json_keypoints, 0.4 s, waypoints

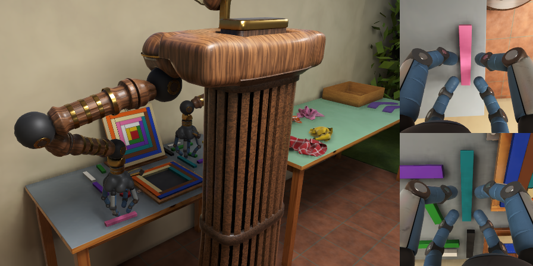R 534 -231 863, 0 0 -100, 74 67 0, 48, tips 0 -34 179, 33 0 178, -1 34 179, -34 0 179. L 274 354 862, 0 0 -100, -78 -63 0, 47, tips 0 34 179, 34 0 179, 0 -33 179, -34 0 179. Base. Camera -905 949 1715, 70 -62 -36, -66 -75 1
{"right": {"points": [534.0, -230.5, 982.6, 509.0, -253.9, 862.7, 559.4, -208.2, 862.6], "thumb": [0.0, -34.0, 178.6], "index": [33.1, -0.4, 178.4], "middle": [-0.6, 33.6, 178.7], "ring": [-33.7, -0.1, 178.7]}, "left": {"points": [274.4, 354.2, 982.4, 248.3, 332.7, 862.5, 300.6, 375.2, 862.4], "thumb": [0.0, 33.8, 178.9], "index": [34.0, 0.4, 179.1], "middle": [0.2, -33.3, 178.7], "ring": [-33.7, 0.1, 178.7]}, "base": [0.0, 0.0, 0.000]}

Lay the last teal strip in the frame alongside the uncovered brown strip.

{"right": {"points": [533.9, -229.6, 949.2, 508.9, -253.0, 829.3, 559.4, -207.2, 829.2], "index": [33.1, -0.6, 178.0], "middle": [-0.5, 34.0, 178.8], "ring": [-33.1, 0.1, 178.8]}, "left": {"index": [34.2, 0.5, 179.1], "middle": [0.2, -32.8, 178.8], "ring": [-33.9, -0.2, 178.7]}}
